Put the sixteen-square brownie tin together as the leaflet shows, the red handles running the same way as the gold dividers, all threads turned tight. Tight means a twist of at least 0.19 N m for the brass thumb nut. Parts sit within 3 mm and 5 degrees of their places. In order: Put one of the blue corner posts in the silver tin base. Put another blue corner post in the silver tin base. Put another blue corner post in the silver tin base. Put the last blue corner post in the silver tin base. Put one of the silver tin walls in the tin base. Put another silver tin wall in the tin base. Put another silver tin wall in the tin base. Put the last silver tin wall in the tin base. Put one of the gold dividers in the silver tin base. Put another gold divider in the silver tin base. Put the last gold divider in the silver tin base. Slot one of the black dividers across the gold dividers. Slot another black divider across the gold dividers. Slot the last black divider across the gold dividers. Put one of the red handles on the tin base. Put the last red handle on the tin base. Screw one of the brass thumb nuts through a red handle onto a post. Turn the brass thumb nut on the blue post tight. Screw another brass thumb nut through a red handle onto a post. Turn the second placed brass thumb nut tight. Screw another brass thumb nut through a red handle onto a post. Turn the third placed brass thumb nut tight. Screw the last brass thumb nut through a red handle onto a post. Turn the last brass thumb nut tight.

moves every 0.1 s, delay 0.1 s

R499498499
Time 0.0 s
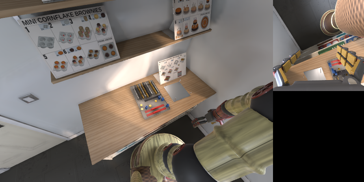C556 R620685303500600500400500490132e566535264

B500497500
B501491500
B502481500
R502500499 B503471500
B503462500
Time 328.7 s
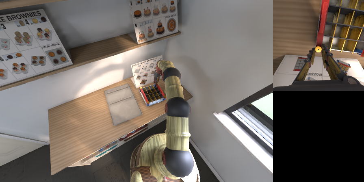C556 R560737444500600499406500467023e553613353

R502498500501561500500
R502498499501561499500
R502498499501561499500
R501498498501561500500
R501498498501561500500
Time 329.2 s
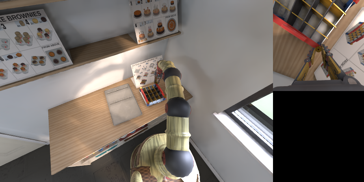C556 R561737444500600500428500569023e554613353

R501498497500560500500
R500498497501560500500
R500498497501561500500
R499498497500561500500
R499498497500561500500
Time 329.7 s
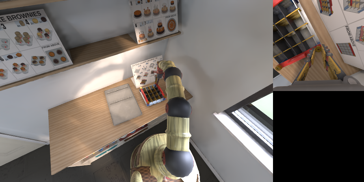C556 R561737443500600500528500596023e554611353

R498498497501561499500
R498498497501561499500
R497499498500557500510
R498499498500536500508
R499499499500514500500
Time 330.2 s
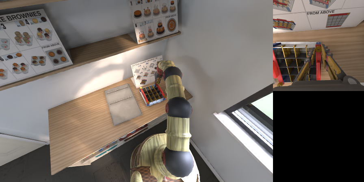C556 R560737442500600500597500524023e553610353

hold
hold
R500497498
R500497498501496500500
R500497501501476500500
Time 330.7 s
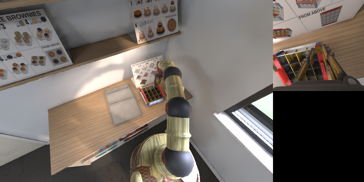C556 R560737442500600500598500519031e553610352

R499498503500453500500
R499498503500441500500
R499499500500439500500
R500498498500439500500
R500497498500440500500
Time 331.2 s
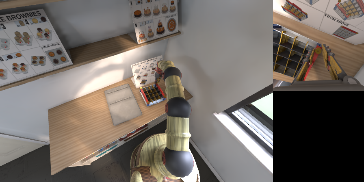C556 R560737443500600500547500588031e553611352

R500497498500440500500
R500498498500439500500
R500499498500439500500
R500499499500439500500
R500498499500439500500
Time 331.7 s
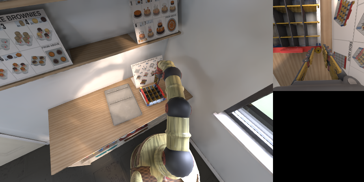C556 R560737443500600500443500582031e553611353

R500498499500439500500
R500498498500440500500
R500498498500440500500
R500498499500439500500
R500498499500439500500
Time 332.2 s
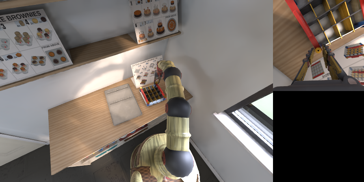C556 R560737443500600500401500487031e554612353

R500498498500439500500
R500497499500439500500
R500498499500439500500
R499498498500440500500
R499498498500440500500
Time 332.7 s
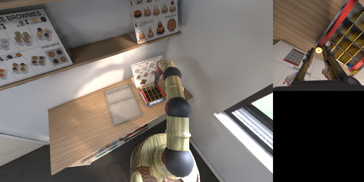C556 R560737443500600499466499406031e553612353

R500498499501439500500
R500498499500439500500
R500498498500439500500
R500498498500439500500
R500498498500444500487
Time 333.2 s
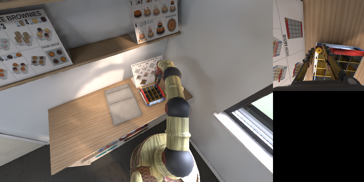C556 R560737443500600500569499427031e553611353

R500498499500464500500
hold
R500498498500498500500
hold
hold
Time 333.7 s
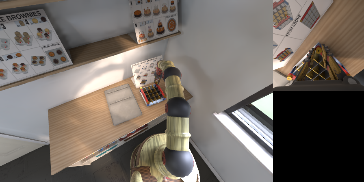C556 R560737443501600500593499462024e553611353

hold
R499498498501500500493
R499498498501500500504
hold
hold
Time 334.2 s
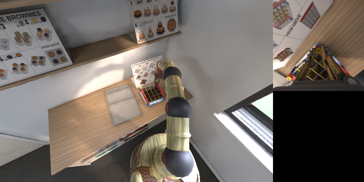C556 R560737443501600501593499462023e553611353

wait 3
R500498499500524501500
R500498499500549501500
R499498499500560500500
R499498499500560500500
R499498499500561500500
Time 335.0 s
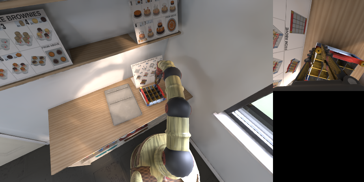C556 R560737443501600500550499414023e553612353

R499498499500561500500
R499498499501561500500
R499498499501561500500
R499498499501561500500
R498498499500561500500
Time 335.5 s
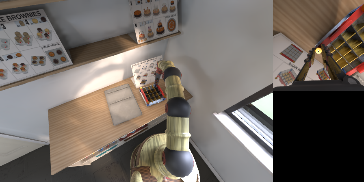C556 R560737443501600499446500416023e553612353

R498498500500561500500
R499498500501560500500
R499498500501560500500
R499498500501561500500
R499498500501561500500
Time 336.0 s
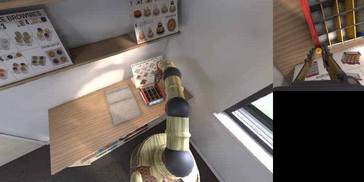C556 R560737443500600499400500510023e553612354

R499498500501561499500
R499498500501561499500
R499498500501561500500
R500498500501561500500
R500498500501561500500
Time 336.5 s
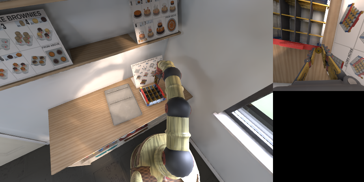C556 R560737443500600499464501593023e553612353

R500498500501561500500
R500498500501561500500
R500498500501561499500
R500498499501561499500
R500498499501560499500
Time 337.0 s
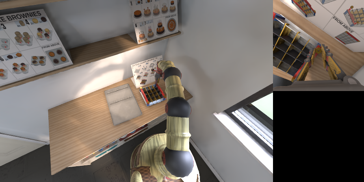C556 R560737443500600500566500575023e553612353

R500498499501556500510
R500498499500537500508
hold
hold
hold
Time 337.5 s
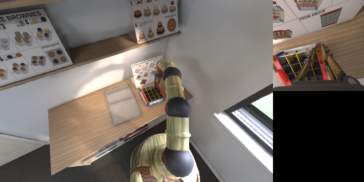C556 R560737443500600500598500519030e553612353

hold
R500498498501496500500
R500498498501476500500
R500498498500454500500
R500498499500442500500
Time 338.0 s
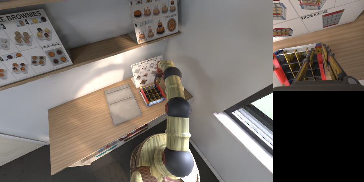C556 R560737443500600501591500541031e553611353

R500498499500439500500
R500498499500439500500
R500498498500439500500
R500498498500439500500
R500498498500439500500
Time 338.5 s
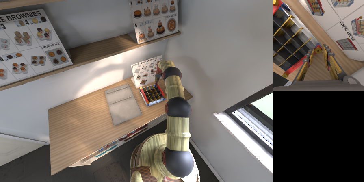C556 R560737443500600500506500600031e554611353

R500498499500439500500
R500498499500439500500
R500498498500440500500
R500498498500440500500
R500498498500439500500
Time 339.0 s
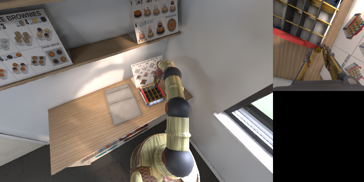C556 R560737443500600500414500551031e554611353

R500498499500439500500
R500498499500439500500
R500498499500439500500
R500498498500439500500
R499498498500440500500
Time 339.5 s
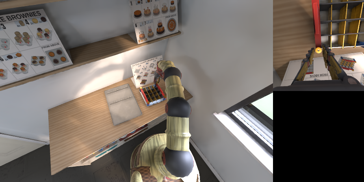C556 R560737443500600500416500446031e554612353

R499498498500440500500
R500498499500439500500
R500498499500439500500
R500498499500439500500
R500498498500439500500
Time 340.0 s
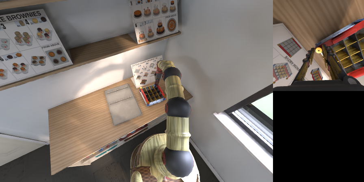C556 R560737443500600499509499400031e553612353

R500498498500440500500
R500498498500440500500
R500498499500443500487
R500498499500463500500
hold
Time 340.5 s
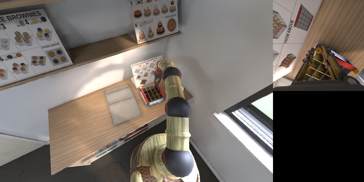C556 R560737443501600500591499458031e553612353

hold
hold
hold
R499498498
hold
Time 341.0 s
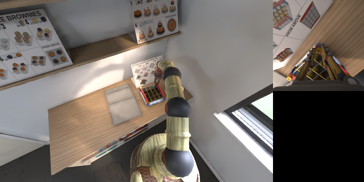C556 R560737443501600500593499462023e553612353

R499498498500500501493
R499498498500500501504
hold
hold
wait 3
R499498498501524500500
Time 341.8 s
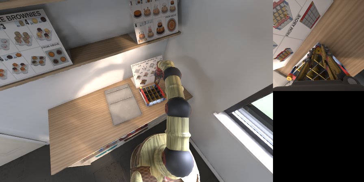C556 R560737443500600500593500462023e553612353

R499498498501548500500
R499498498500560500500
R499498498500561500500
R499498498500562500500
R499498499500562500500
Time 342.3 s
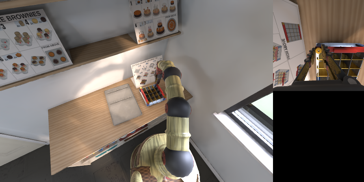C556 R560737443501600500520500402023e553611353

R499498499500561500500
R498498499501561500500
R498498499501562500500
R498498499501562500500
R499498500501561501500
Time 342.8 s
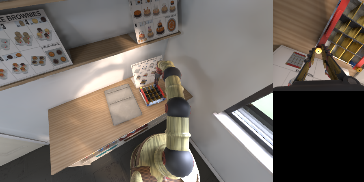C556 R560737443501600499422500438023e553612353

R499498500501561500500
R499498500501561500500
R499498500501562500500
R499498500501562500500
R499498500501561500500
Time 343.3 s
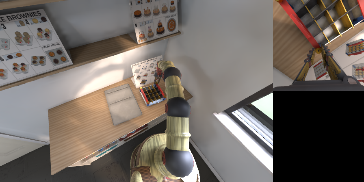C556 R560737443500600499409501541023e553612353

R499498500501561500500
R500498500501562500500
R500498500501562500500
R500498500501561500500
R500498500501561499500
